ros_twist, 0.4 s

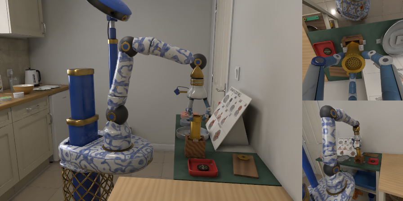R 439 82 181, -1 -1 -100, 30 95 -1, 50, tips 0 -30 146, 30 16 146, -30 17 146. Base. Camera 716 -934 468, -44 88 -20, 89 45 0

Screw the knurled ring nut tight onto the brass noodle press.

twist: {linear: {x: -0.002, y: 0.004, z: -0.001}, angular: {x: 0.01, y: -0.01, z: -2.08}}
gripper: {position: 0.035}
thumb: {thumb_x: 0.000, thumb_y: 0.000, thumb_z: 0.000}
index: {index_x: 0.000, index_y: 0.003, index_z: 0.001}
middle: {middle_x: 0.000, middle_y: 0.000, middle_z: 0.000}
cmd_vel: {linear: {x: 0.000, y: 0.000}, angular: {z: 0.000}}
